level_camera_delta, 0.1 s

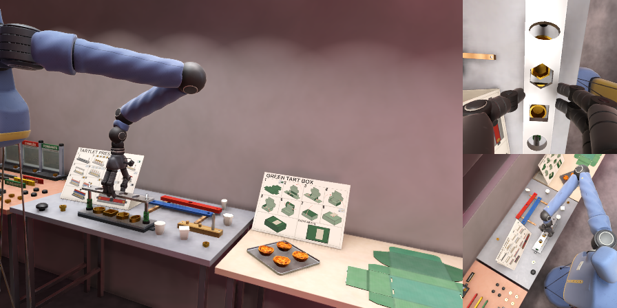R -498 475 1505, 1 100 -1, -37 0 -93, 52, tips 0 -37 176, 15 37 178, -15 37 178. Base. Camera 1419, 1 17 99, 100 -7 0

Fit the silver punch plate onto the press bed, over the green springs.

R500503500500500500485t500525493i500480495m500481495 B500500500
